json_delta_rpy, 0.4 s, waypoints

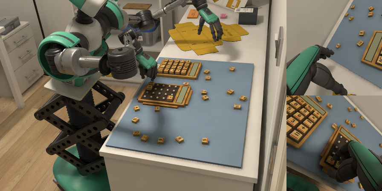R 332 55 66, -17 1 -99, 99 -1 -17, 16, tips 14 26 125, 15 71 126, 7 44 74, -10 40 66, -21 39 59. L 555 385 142, -2 0 -100, -83 56 1, 96, tips 15 12 123, 21 -106 124, 4 -106 125, -12 -107 122, -28 -104 102. Base. Camera 803 -1206 844, -31 78 -55, 95 31 -9

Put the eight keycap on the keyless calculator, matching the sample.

{"right": {"position": {"x": 0.7, "y": -0.9, "z": 7.0}, "rotation": {"roll": -0.1, "pitch": 0.2, "yaw": 0.0}, "grip": 0.15, "thumb": {"thumb_x": 0.2, "thumb_y": 0.5, "thumb_z": 0.0}, "index": {"index_x": 0.1, "index_y": -2.2, "index_z": -0.6}, "middle": {"middle_x": 0.0, "middle_y": 0.0, "middle_z": 0.1}, "ring": {"ring_x": -0.1, "ring_y": -0.3, "ring_z": -0.7}, "little": {"little_x": 0.1, "little_y": 0.0, "little_z": 0.1}}, "left": {"position": {"x": -0.3, "y": -0.2, "z": 0.5}, "middle": {"middle_x": 0.0, "middle_y": 3.5, "middle_z": 0.0}, "ring": {"ring_x": 0.0, "ring_y": 1.0, "ring_z": 0.0}}, "base": {"forward": 0.1, "left": -0.1, "turn_left": 0.0}}
